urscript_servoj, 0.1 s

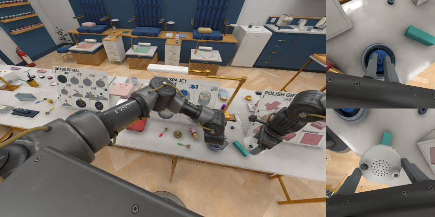R joints 103 38 -125 101 -62 5 -103, 518 -320 120, 0 0 -100, 96 -28 0, 92. L joints 80 -12 -110 81 -52 -35 -37, 516 -156 58, 45 -30 -84, -55 -83 0, 16. Torso joints 925. Base. Head 20 48. Camera 124 26 669, 63 23 -74, 34 -94 0
servoj([1.7985, 0.6670, -2.1873, 1.7674, -1.0776, 0.0874, -1.7897]) # right
rq_move(42) # right
servoj([1.3898, -0.2142, -1.9195, 1.4132, -0.9034, -0.6138, -0.6424]) # left
rq_move(219) # left
set_torso([0.925])
set_base([0.000, 0.000, 0.0000])
set_head([0.3501, 0.8380])

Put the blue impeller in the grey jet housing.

rq_move(72) # right
servoj([1.3795, -0.2169, -1.9289, 1.4007, -0.8890, -0.6160, -0.6539]) # left
rq_move(254) # left
set_base([0.000, 0.000, 0.0004])
